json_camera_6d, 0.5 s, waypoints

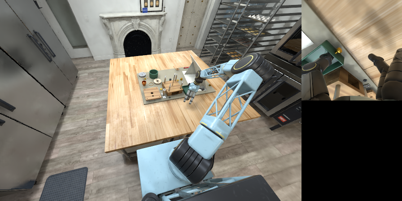R 430 -60 1142, -15 62 77, -38 68 -63, 102, tips 0 -64 176, 30 125 157, 0 62 178, -30 125 157. Base. Camera 1793, 0 -64 -77
{"arm": {"position": [0.430, -0.060, 1.142], "rotation": [0.912, 0.387, -0.136, -0.383, 0.680, -0.625], "gripper": 0.102, "thumb": [0.000, -0.064, 0.176], "index": [0.030, 0.125, 0.157], "middle": [0.000, 0.062, 0.178], "ring": [-0.030, 0.125, 0.157]}, "base": [0.000, 0.000, 0.000]}

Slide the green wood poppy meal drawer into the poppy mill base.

{"arm": {"position": [0.446, -0.024, 1.113], "rotation": [0.911, 0.389, -0.137, -0.383, 0.677, -0.628], "gripper": 0.102, "thumb": [0.000, -0.064, 0.176], "index": [0.030, 0.125, 0.158], "middle": [0.000, 0.062, 0.178], "ring": [-0.030, 0.125, 0.157]}, "base": [0.000, 0.000, 0.000]}
